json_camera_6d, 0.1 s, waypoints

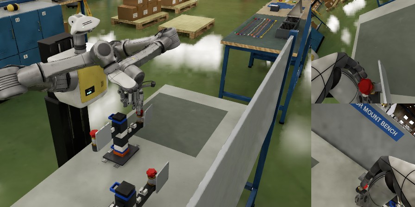R -103 6 1161, -1 87 50, 86 26 -43, 11, tips 15 32 134, 17 70 135, 7 47 80, -11 44 71. L -83 39 1504, 1 96 27, 5 27 -96, 45, tips 14 -20 134, 26 -82 136, 7 -82 136, -11 -43 67. Base. Camera 940, 1 -87 -50
{"right": {"position": [-0.103, 0.006, 1.161], "rotation": [0.506, -0.423, 0.752, 0.863, 0.263, -0.432], "gripper": 0.011, "thumb": [0.015, 0.032, 0.134], "index": [0.017, 0.070, 0.135], "middle": [0.007, 0.047, 0.080], "ring": [-0.011, 0.044, 0.071]}, "left": {"position": [-0.083, 0.039, 1.504], "rotation": [0.999, -0.023, 0.042, 0.047, 0.266, -0.963], "gripper": 0.045, "thumb": [0.014, -0.020, 0.134], "index": [0.026, -0.082, 0.136], "middle": [0.007, -0.082, 0.136], "ring": [-0.011, -0.043, 0.067]}, "base": [0.000, 0.000, 0.000]}

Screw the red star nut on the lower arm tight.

{"right": {"position": [-0.103, 0.006, 1.162], "rotation": [0.504, -0.422, 0.754, 0.863, 0.262, -0.431], "gripper": 0.010, "thumb": [0.015, 0.031, 0.134], "index": [0.017, 0.069, 0.135], "middle": [0.007, 0.046, 0.080], "ring": [-0.011, 0.044, 0.071]}, "left": {"position": [-0.083, 0.039, 1.504], "rotation": [0.954, -0.143, 0.263, 0.290, 0.228, -0.929], "gripper": 0.045, "thumb": [0.013, -0.020, 0.134], "index": [0.025, -0.081, 0.136], "middle": [0.007, -0.082, 0.136], "ring": [-0.011, -0.044, 0.070]}, "base": [0.000, 0.000, 0.000]}
